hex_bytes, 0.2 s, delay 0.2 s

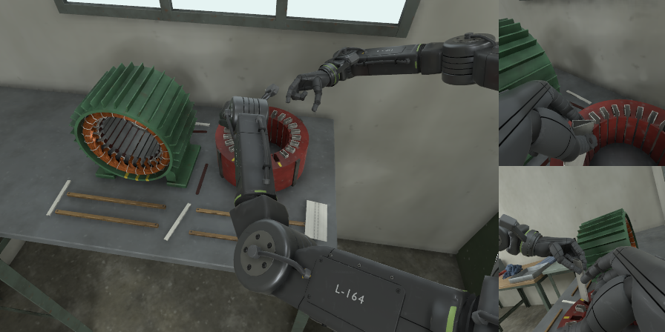R 135 515 678, -27 37 -89, -95 -23 20, 39, tips 13 4 105, 13 75 106, 5 37 62, -8 33 55, -18 33 50. L -11 533 633, 35 82 45, 78 1 -63, 0, tips 14 -33 104, 14 -47 104, 6 -36 57, -8 -35 50, -18 -34 45. Base. Camera 742, 0 75 67, 100 0 0

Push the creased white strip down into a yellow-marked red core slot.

80080080080080080081B8008008008008008008008008008008008008008008008117EB830809816809FFF800800800800800800800800800800800800800800800800800800
